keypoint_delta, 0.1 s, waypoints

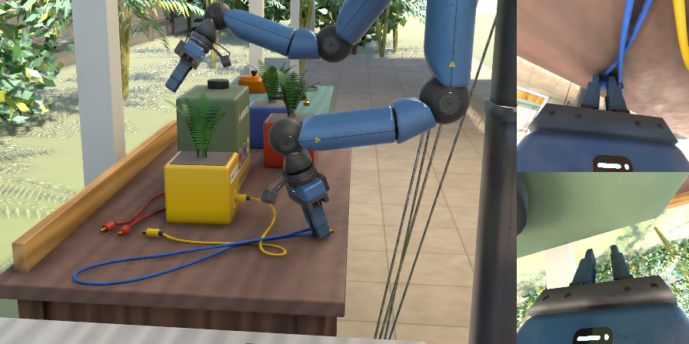R -231 280 1927, -55 80 -24, 4 -26 -96, 30. L 128 522 1464, 32 94 14, -40 0 92, 16. Base. Camera 1361, 0 26 97, 100 1 0

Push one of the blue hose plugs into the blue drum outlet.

R501500499 L501484502500501488491500519 B500500500
